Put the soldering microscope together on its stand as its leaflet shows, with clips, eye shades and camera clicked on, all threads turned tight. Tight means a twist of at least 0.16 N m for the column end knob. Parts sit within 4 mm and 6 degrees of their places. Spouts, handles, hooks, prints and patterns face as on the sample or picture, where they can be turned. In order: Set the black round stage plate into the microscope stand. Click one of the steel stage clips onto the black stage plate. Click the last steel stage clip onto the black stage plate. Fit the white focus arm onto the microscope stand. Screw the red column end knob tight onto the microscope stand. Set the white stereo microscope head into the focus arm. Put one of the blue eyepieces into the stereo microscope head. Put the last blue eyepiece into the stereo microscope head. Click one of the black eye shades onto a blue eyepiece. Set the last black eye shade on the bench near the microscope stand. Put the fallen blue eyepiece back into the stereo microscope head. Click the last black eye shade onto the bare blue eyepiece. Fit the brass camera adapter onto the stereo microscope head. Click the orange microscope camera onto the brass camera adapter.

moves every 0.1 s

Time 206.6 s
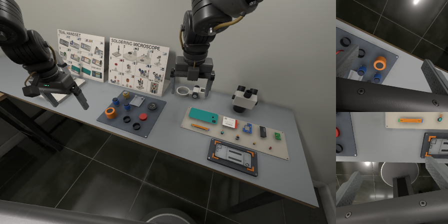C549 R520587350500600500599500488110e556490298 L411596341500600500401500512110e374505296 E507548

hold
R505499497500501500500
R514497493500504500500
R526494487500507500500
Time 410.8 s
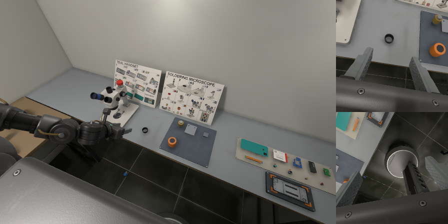C548 R626569277500600500534500406110e640498217 L444652360531571563590500456064e365568314 E520548

B444501475
B453501479
R500501504 B463501483
R500501505 L500501503 B475501487
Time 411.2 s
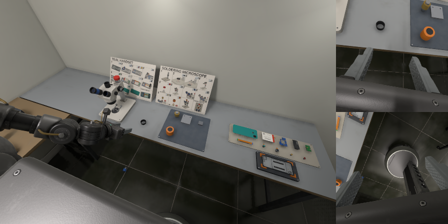C548 R627569277500600500534500406110e640498218 L445652360531571563590500456064e365568315 E520548

B487500495
hold
hold
hold
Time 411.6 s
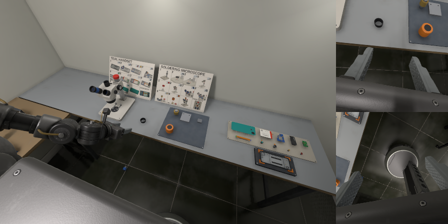C548 R626569277500600500534500406110e640498217 L444652360531571563590500456064e365568314 E520548

hold
hold
R499499497
hold
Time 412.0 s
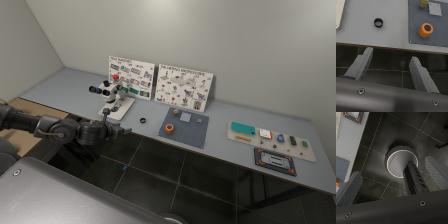C548 R626569277500600500534500406110e640498217 L444652360531571563590500456064e365568314 E520548

hold
hold
R500501500 L500501500
R500503499e500503500 L500503499e500503500
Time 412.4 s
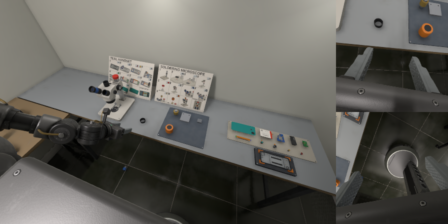C548 R626569277500600500534500406110e640498216 L444652359531571563590500456064e365568313 E520548

R500507499e500507500 L500506499e500507500
R500511500e500511500 L500511500e500511500
R500514501e500515500 L500514501e500515500
R500518501e500518500 L500518501e500518500
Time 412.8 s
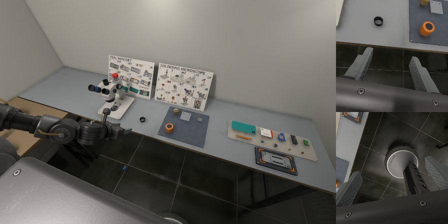C548 R626570277500600500534500406110e640498217 L444653360531571563590500456064e365568314 E520548

R500521500e500522500 L500521500e500521500
R500524499e500524500 L500524499e500524500
R500527499e501526500 L500528499e501527501
R500530499e502527500 L500530499e502528501
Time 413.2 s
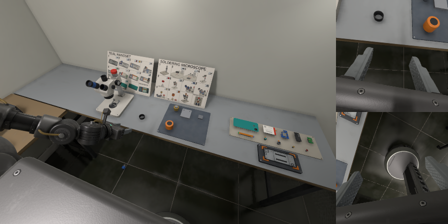C548 R626570277500600500534500406110e640499217 L444653360531571563590500456064e365570314 E520548

R500527500e501525500 L500527500e501525501
R500525500e501525500 L500525500e500524500
R500523500e500524500 L500523500e500523500
R500523500e500524500 L500524499e500524500
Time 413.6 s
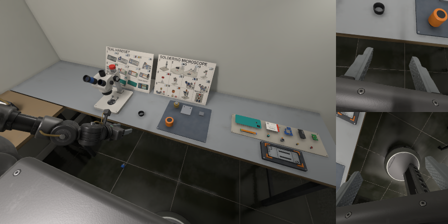C548 R626571277500600500534500406110e641500217 L444654359531571563590500456064e365570314 E520548

R500523500e500523500 L500523500e500524500
R500522500e500522500 L500522500e500523500
R500522500e500522500 L500522500e500522500
R500521500e499522500 L500521500e500522500
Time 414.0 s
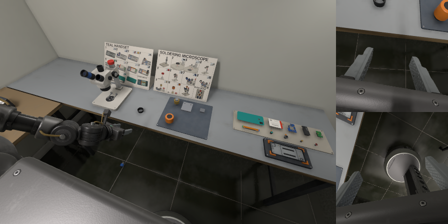C548 R626571277500600500534500406110e641500217 L444654360531571563590500456064e366570314 E520548

R500523500e500524500 L500523500e500524500
R500523500e500524500 L500523500e500524499
R500523500e500523500 L500523500e500523500
R500523500e499522500 L500522500e500523500
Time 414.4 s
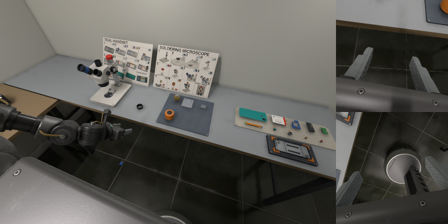C548 R626571277500600500534500406110e641499217 L444654360531571563590500456064e365569314 E520548

R500525500e500524500 L500524500e500524500
R500524500e500524500 L500524500e500524500
R500523500e500524500 L500524500e500524500
R500524500e500524500 L500524500e500524500
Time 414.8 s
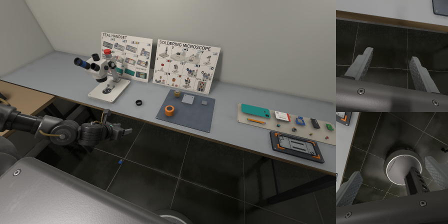C548 R626571277500600500534500406110e640499217 L444654360531571563590500456064e365569314 E520548

R500524499e500524500 L500524499e500524500
R500524499e500524500 L500523500e500524500
R500524500e500524500 L500524500e500524500
R500524500e500524500 L500524500e500524500
